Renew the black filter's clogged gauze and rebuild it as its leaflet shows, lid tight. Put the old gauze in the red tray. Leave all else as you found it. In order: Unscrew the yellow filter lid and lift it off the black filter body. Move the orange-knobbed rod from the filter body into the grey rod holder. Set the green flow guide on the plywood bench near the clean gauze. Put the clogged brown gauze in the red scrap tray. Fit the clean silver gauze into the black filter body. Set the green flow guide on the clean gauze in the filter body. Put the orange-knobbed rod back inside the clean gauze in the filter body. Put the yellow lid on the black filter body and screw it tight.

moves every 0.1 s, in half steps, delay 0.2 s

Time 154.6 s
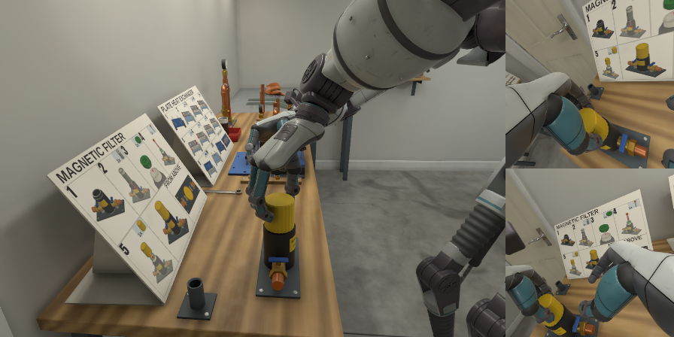C522 R507567426492557418400500510024t521527653i522589655m509554592e586564569 L510574389501600499583500556049t523478653i531410655m506407655e586462321

L504500492503594500500t499467491e546472465
L501500492503576500500e525458494
L501502492502566499500
L501502492502556499500
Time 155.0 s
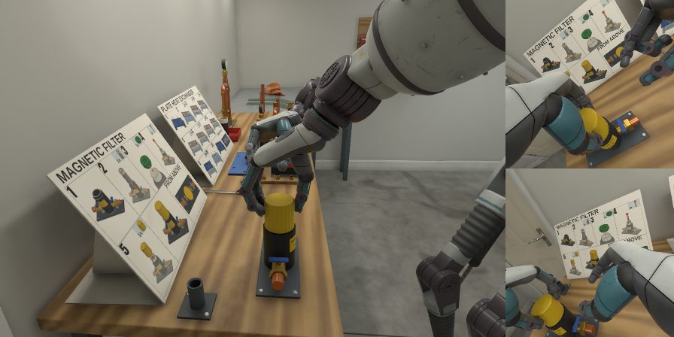C522 R507567426492557418400500510024t521527653i522589655m509554592e586564569 L511574390500600499598500481049t524477653i531410655m506407655e598457309

L498500491502540499500e483430560
L496500491500524500500t498467491i499522494m501514496e490470530
L496500491500518500500e501512492
L497500492499518498500e512552456
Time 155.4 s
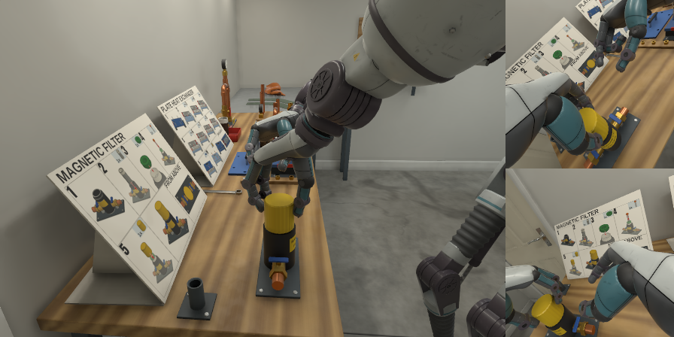C522 R507568426492557418400500510024t521527653i522589655m509554592e586564569 L512574389500600500583500444049t524477653i531409655m506406655e597445317

L497500492500520497500e522574436
L496500491502520499500t497465490e522580439
L497500492502520499500e520576447
L497500492500520500500
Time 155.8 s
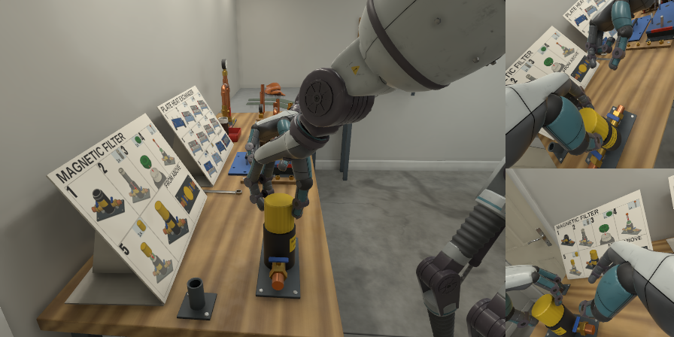C522 R507567426492557418400500510024t521527653i522589655m509554592e586564569 L512574389500600499574500433049t524477653i531409655m506407655e599452311

L496500491500520500500
L496500491500520500500
L496500491500520497500
L496500491500534497500
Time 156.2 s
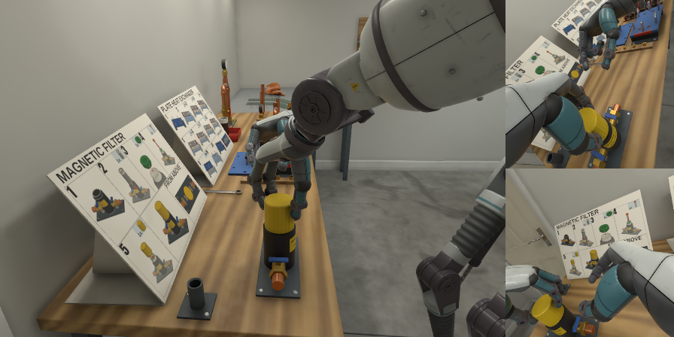C522 R507567426492557418400500510024t521527653i522589655m509554592e586564569 L512574389499600499563500422049t523477653i531409654m506406655e602465303

L496500491502552499500t497465490i499524494m500515496e496580488
L496500491502564499500
L494500492500568500500
L494500492499572498500e462552529
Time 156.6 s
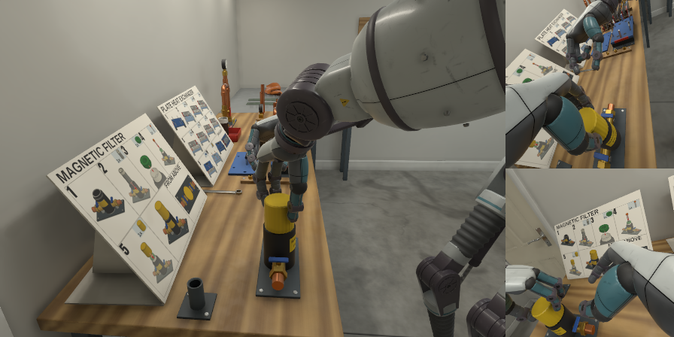C522 R507567426492557418400500510024t521527653i522589655m509554592e586564569 L513574388500600500541500409049t523476653i531409655m506406655e603479299

L494500492499570498500e454532539
L495500494499562498500e457520540
L494500495499550498500e462516536
L494498495499542498500e467512532
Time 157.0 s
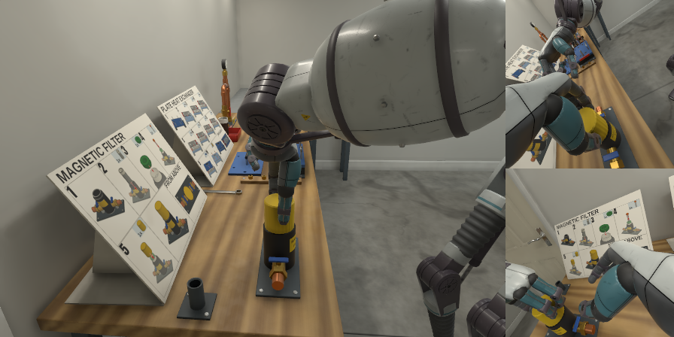C522 R507567426492557418400500510024t521527653i522589655m509554592e586564569 L513574388499600500492500400049t522476653i531409655m506405655e596490303

L495498496499534498500e470506530
L495500496499528498500
L495498496499526498500
L495498496499522498500
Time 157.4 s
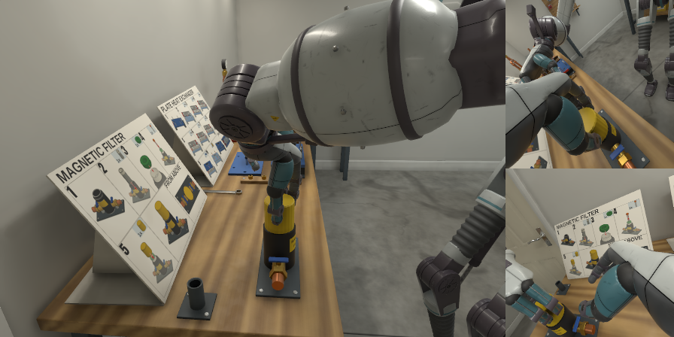C522 R507567426492557418400500510024t521527653i522589655m509554592e586564569 L513574387499600500462500408049t522476653i531409655m506406655e590493309

L496498498499520498500
L496498498497520500500
L498498497497520500500
L498498497500514500500t497466491i499523494e488492514
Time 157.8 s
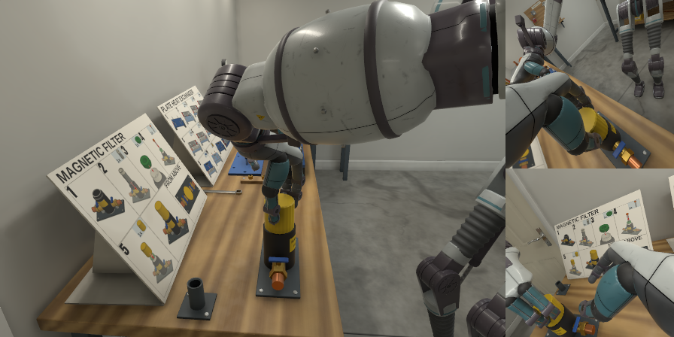C522 R507567426492557418400500510024t521527653i522589655m509554592e586564569 L512574387500600500448500415049t523476653i531409655m506406655e587494313

L498498497500510500500
L498498497500508500500
L496498498499508498500
L496498498499508498500
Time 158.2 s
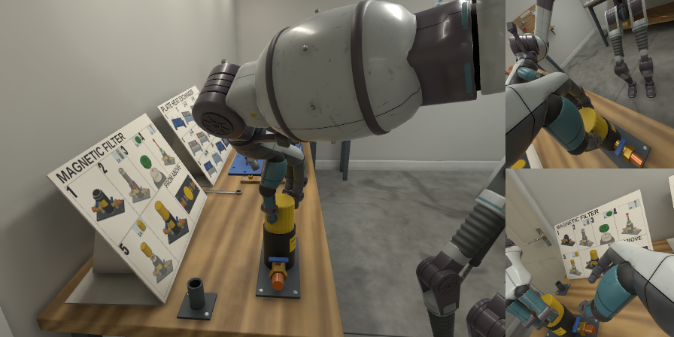C522 R507567426492557418400500510024t521527653i522589655m509554592e586564569 L512574387500600500439500421049t523476653i530409655m506406655e585493316

L498498497499508498500
L498498497500508500500
L498498497500508500500
L498498497500508500500t495467491i499524494
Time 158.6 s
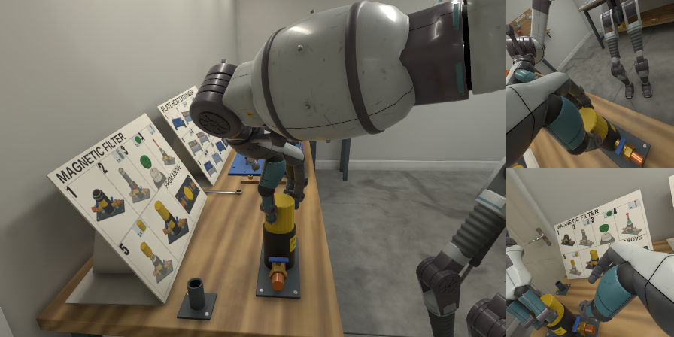C522 R507567426492557418400500510024t521527653i522589655m509554592e586564569 L512574387500600500436500423049t523476653i530409655m506406655e584494317

L498498497499508498500
L498498497499510498500
L498498497500510500500
L500500500500498500500
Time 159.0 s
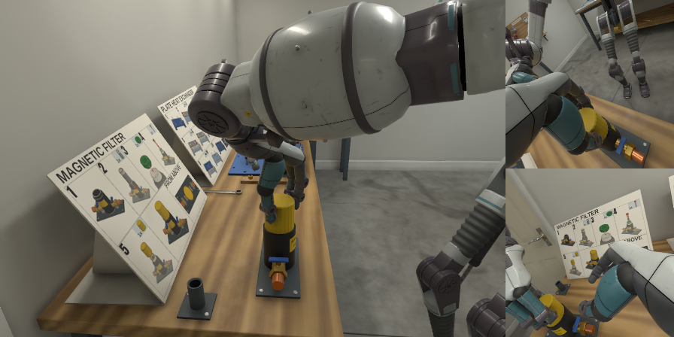C522 R507567426492557418400500510024t521527653i522589655m509554592e586564569 L512574387500600500433500426048t524476653i529408655m505406655e583494318

Lt492467491m502515496
hold
hold
hold
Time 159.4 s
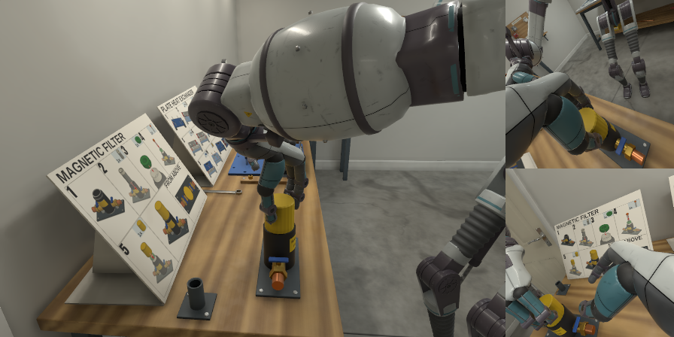C522 R507567426492557418400500510024t521527653i522589655m509554592e586564569 L512574387500600500434500425049t523476653i529409655m505406655e583494317

L499500498500500500500t495481496i500513497m501508498
Lt499498500i500501500m500501500
Lt500501500i500499500m500499500
hold
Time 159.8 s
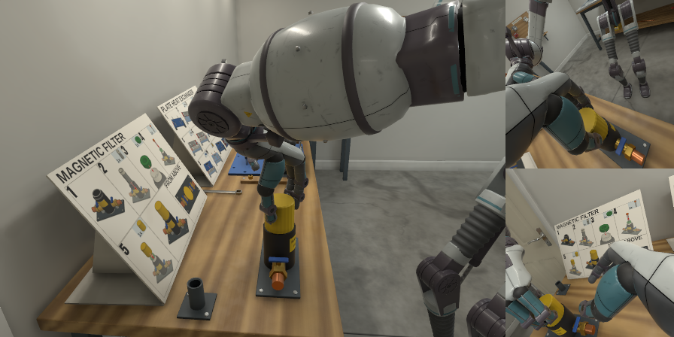C522 R507567426492557418400500510024t521527653i522589655m509554592e586564569 L512574387500600500434500424049t523477653i529408655m505406655e584494317

Li500499500m500499500
L500500500500500500500t499501500
Lt499504500i500496500m500496500
Lt498509500i500492500m501492500
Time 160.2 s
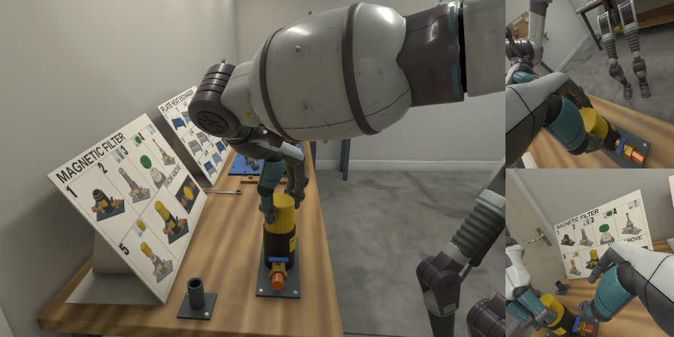C522 R507568426492557418400500510024t521527653i522589655m509554592e586564569 L512574387500600500434500425053t524478653i529406655m505404655e583494317

Lt498510499i500490499m501490499
Lt499510500i500490500m501490500
L500490500t499507500m500494500
L500478500m500498500
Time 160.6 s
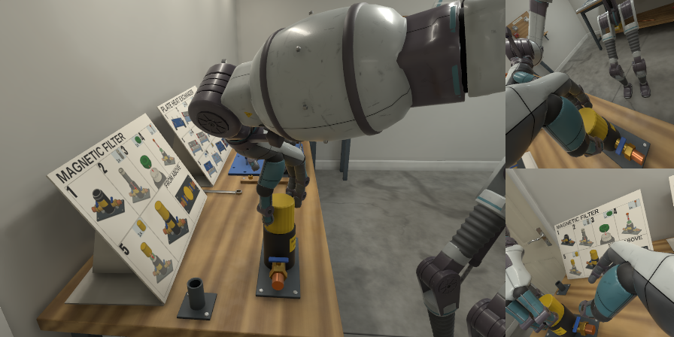C522 R507568426492557418400500510024t521527653i522589655m509554592e586564569 L512574387500600500434500425068t522486653i529398655m506397655e584494317

L499460498500502500500i501499500e500476500
L500448500e500468500
L498428501500502500500e502464499
L500420500t500499500e503462498
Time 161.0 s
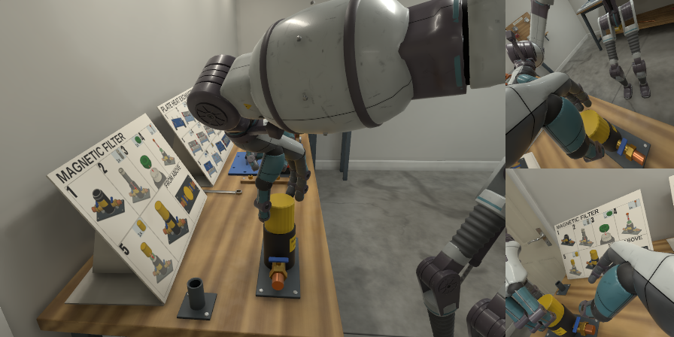C522 R507568426492557418400500510024t521527653i522589655m509554592e586564569 L512570387500600500434500425081t521493653i529392655m506391655e584492317

L500424500e504460499
L503440500
L500468500
L500492500
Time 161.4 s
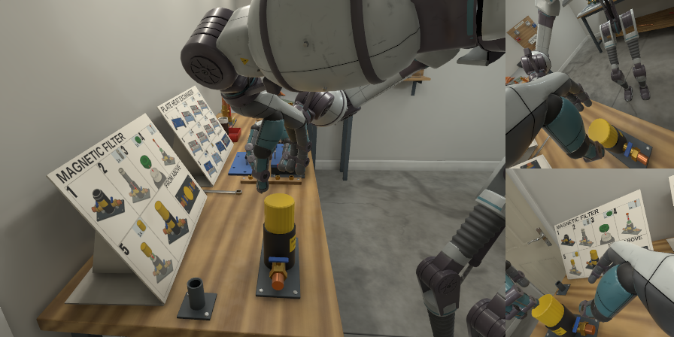C522 R507567426492557418400500510024t521527653i522589655m509554592e586564569 L512555387500600500433500426080t521493653i530392655m506392655e585484316

hold
hold
hold
hold
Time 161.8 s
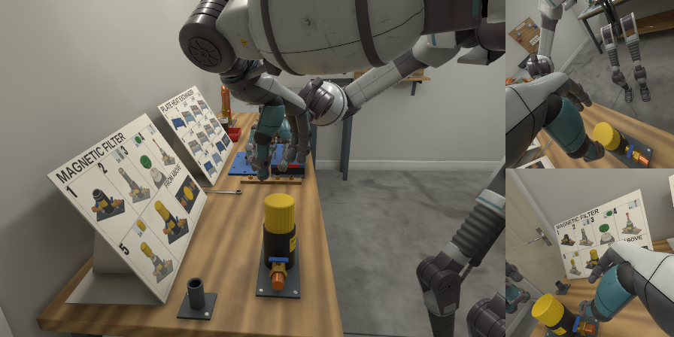C522 R507568426492557418400500510024t521527653i522589655m509554592e586564569 L512551387500600500433500426080t521492653i530392655m506392655e585482316

hold
hold
hold
hold
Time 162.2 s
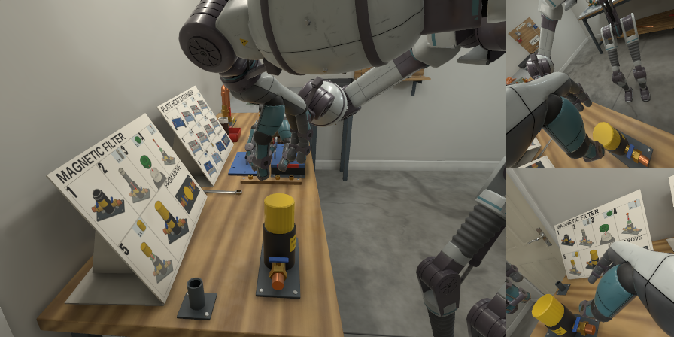C522 R507567426492557418400500510024t521527653i522589655m509554592e586564569 L512551387500600500433500426080t521492653i530392655m506392655e585482316

hold
hold
hold
hold
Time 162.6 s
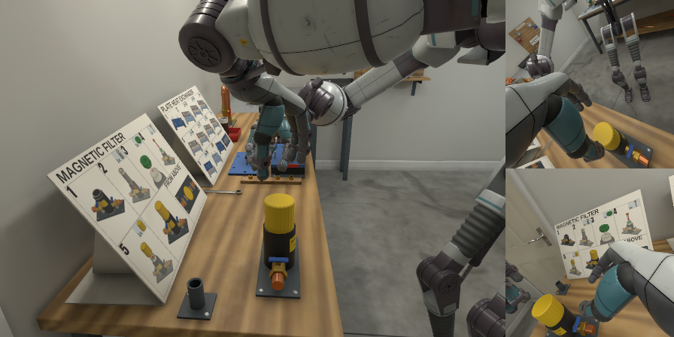C522 R507567426492557418400500510024t521527653i522589655m509554592e586564569 L512551387500600500433500426080t521492653i530392655m506392655e585482316

hold
hold
hold
hold
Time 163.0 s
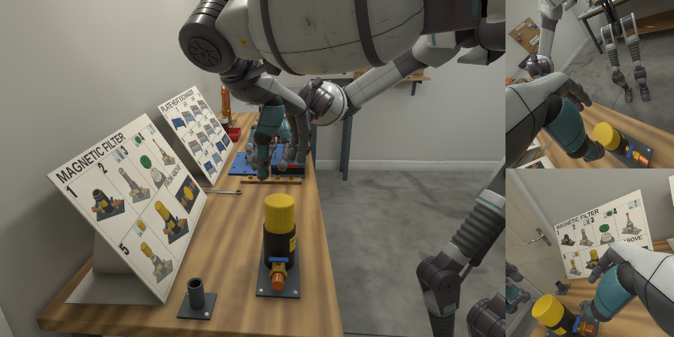C522 R507567426492557418400500510024t521527653i522589655m509554592e586564569 L512551387500600500433500426080t521492653i530392655m506392655e585482316

done
